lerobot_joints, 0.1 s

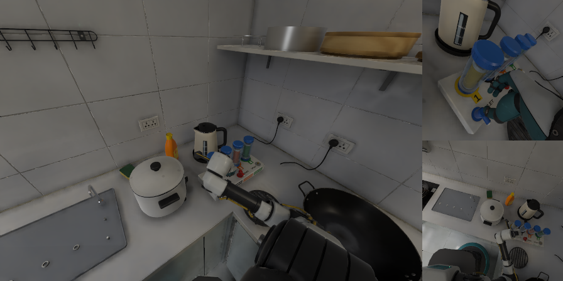R joints -5 43 125 7 -105 88, 365 -449 911, 8 3 -100, 28 -96 0, 28, tips 15 25 125, 24 68 125, 6 68 125, -10 41 66, -21 39 59. Torso joints 348. Base. Head -45 34. Camera 70 -68 1466, 57 -59 -58, -71 -71 2
{"j1.pos": -5.3, "j2.pos": 43.1, "j3.pos": 125.0, "j4.pos": 6.6, "j5.pos": -105.1, "j6.pos": 88.1, "grip.pos": 29, "thumb_x.pos": 15.1, "thumb_y.pos": 25.2, "thumb_z.pos": 124.5, "index_x.pos": 23.8, "index_y.pos": 68.2, "index_z.pos": 125.1, "middle_x.pos": 6.2, "middle_y.pos": 68.0, "middle_z.pos": 125.0, "ring_x.pos": -10.0, "ring_y.pos": 40.6, "ring_z.pos": 65.9, "little_x.pos": -21.5, "little_y.pos": 39.3, "little_z.pos": 59.4, "t1.pos": 348.4, "forward.pos": 0.0, "left.pos": 0.0, "turn_left.pos": 0.0, "pan.pos": -45.1, "tilt.pos": 33.9}

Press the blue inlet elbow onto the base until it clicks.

{"j1.pos": -5.4, "j2.pos": 40.0, "j3.pos": 123.6, "j4.pos": 3.5, "j5.pos": -103.7, "j6.pos": 86.2, "grip.pos": 29, "thumb_x.pos": 15.4, "thumb_y.pos": 25.4, "thumb_z.pos": 124.6, "index_x.pos": 23.7, "index_y.pos": 68.3, "index_z.pos": 125.0, "middle_x.pos": 6.3, "middle_y.pos": 67.9, "middle_z.pos": 125.0, "ring_x.pos": -10.0, "ring_y.pos": 40.6, "ring_z.pos": 65.5, "little_x.pos": -21.2, "little_y.pos": 39.4, "little_z.pos": 59.4, "t1.pos": 348.4, "forward.pos": -0.1, "left.pos": 0.0, "turn_left.pos": 0.0, "pan.pos": -45.0, "tilt.pos": 33.9}
